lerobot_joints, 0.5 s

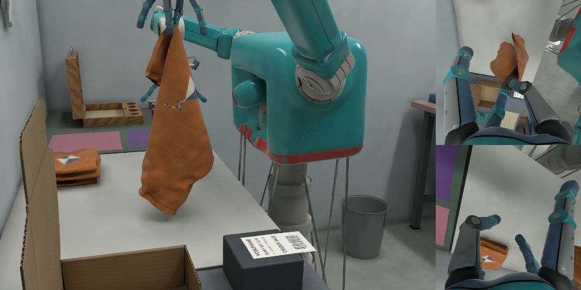R joints 95 66 -71 136 106 -86 18, 307 -186 198, 0 0 -100, 31 95 0, 40, tips 0 -27 123, 94 0 111, 0 27 123, -92 0 112. L joints 134 64 -84 101 -49 100 -59, 362 171 434, 8 -1 -100, -59 -81 -4, 0, tips 0 6 125, 76 0 121, 0 -4 127, -75 0 122. Torso joints 386. Base. Camera 522 1218 484, -23 -93 -28, -97 24 0
{"right_j1.pos": 94.8, "right_j2.pos": 66.0, "right_j3.pos": -70.7, "right_j4.pos": 136.0, "right_j5.pos": 106.4, "right_j6.pos": -85.9, "right_j7.pos": 18.2, "right_grip.pos": 31, "right_thumb_x.pos": 0.0, "right_thumb_y.pos": -26.5, "right_thumb_z.pos": 123.2, "right_index_x.pos": 93.7, "right_index_y.pos": 0.0, "right_index_z.pos": 110.8, "right_middle_x.pos": 0.0, "right_middle_y.pos": 26.6, "right_middle_z.pos": 123.3, "right_ring_x.pos": -92.0, "right_ring_y.pos": 0.0, "right_ring_z.pos": 112.2, "left_j1.pos": 134.3, "left_j2.pos": 64.2, "left_j3.pos": -84.0, "left_j4.pos": 100.5, "left_j5.pos": -48.9, "left_j6.pos": 100.0, "left_j7.pos": -58.6, "left_grip.pos": 0, "left_thumb_x.pos": 0.0, "left_thumb_y.pos": 5.6, "left_thumb_z.pos": 125.3, "left_index_x.pos": 75.5, "left_index_y.pos": 0.0, "left_index_z.pos": 121.4, "left_middle_x.pos": 0.0, "left_middle_y.pos": -3.9, "left_middle_z.pos": 127.0, "left_ring_x.pos": -75.1, "left_ring_y.pos": 0.0, "left_ring_z.pos": 121.7, "t1.pos": 385.7, "forward.pos": 0.0, "left.pos": 0.0, "turn_left.pos": 0.0}

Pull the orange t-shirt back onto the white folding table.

{"right_j1.pos": 94.8, "right_j2.pos": 66.0, "right_j3.pos": -70.7, "right_j4.pos": 136.0, "right_j5.pos": 106.4, "right_j6.pos": -85.9, "right_j7.pos": 18.2, "right_grip.pos": 31, "right_thumb_x.pos": 0.0, "right_thumb_y.pos": -26.5, "right_thumb_z.pos": 122.8, "right_index_x.pos": 97.1, "right_index_y.pos": 0.0, "right_index_z.pos": 107.5, "right_middle_x.pos": 0.0, "right_middle_y.pos": 26.5, "right_middle_z.pos": 123.5, "right_ring_x.pos": -95.9, "right_ring_y.pos": 0.0, "right_ring_z.pos": 108.3, "left_j1.pos": 137.4, "left_j2.pos": 68.6, "left_j3.pos": -82.4, "left_j4.pos": 100.3, "left_j5.pos": -46.8, "left_j6.pos": 105.0, "left_j7.pos": -56.9, "left_grip.pos": 0, "left_thumb_x.pos": 0.0, "left_thumb_y.pos": -27.5, "left_thumb_z.pos": 97.8, "left_index_x.pos": 75.2, "left_index_y.pos": 0.0, "left_index_z.pos": 121.5, "left_middle_x.pos": 0.0, "left_middle_y.pos": 42.9, "left_middle_z.pos": 82.8, "left_ring_x.pos": -75.0, "left_ring_y.pos": 0.0, "left_ring_z.pos": 121.8, "t1.pos": 385.7, "forward.pos": 0.0, "left.pos": 0.0, "turn_left.pos": 0.0}
